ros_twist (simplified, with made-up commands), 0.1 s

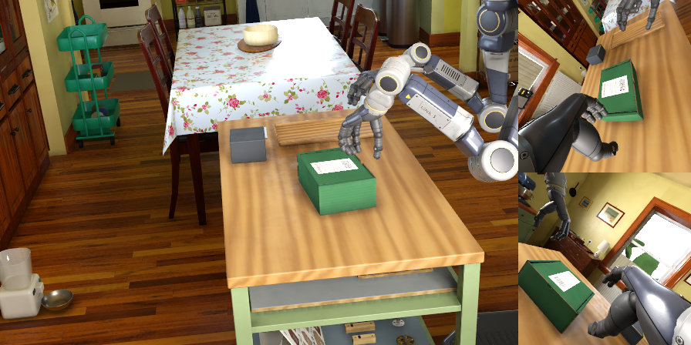R 484 -138 193, 50 29 -82, 71 41 57, 78, tips 15 0 124, 24 93 126, 6 93 125, -10 40 66, -21 39 60. L 528 180 188, -4 5 -100, -61 79 7, 52, tips 15 -14 125, 21 -80 126, 4 -81 125, -13 -81 121, -28 -83 109. Base. Camera 778 1797 866, 1 -91 -40, -100 2 -7

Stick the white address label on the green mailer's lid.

right_twist: {linear: {x: 0.000, y: 0.000, z: 0.000}, angular: {x: 0.00, y: 0.00, z: 0.00}}
right_gripper: {position: 0.078}
right_thumb: {thumb_x: 0.000, thumb_y: 0.000, thumb_z: 0.000}
right_index: {index_x: 0.000, index_y: 0.000, index_z: 0.000}
right_middle: {middle_x: 0.000, middle_y: 0.000, middle_z: 0.000}
right_ring: {ring_x: 0.000, ring_y: 0.000, ring_z: 0.000}
right_little: {little_x: 0.000, little_y: 0.000, little_z: 0.000}
left_twist: {linear: {x: -0.001, y: 0.038, z: 0.002}, angular: {x: -0.08, y: -0.06, z: 0.03}}
left_gripper: {position: 0.052}
left_thumb: {thumb_x: 0.000, thumb_y: 0.000, thumb_z: 0.000}
left_index: {index_x: 0.000, index_y: 0.000, index_z: 0.000}
left_middle: {middle_x: 0.000, middle_y: 0.000, middle_z: 0.000}
left_ring: {ring_x: 0.000, ring_y: 0.000, ring_z: 0.000}
left_little: {little_x: 0.000, little_y: 0.000, little_z: 0.000}
cmd_vel: {linear: {x: 0.000, y: 0.000}, angular: {z: 0.00}}
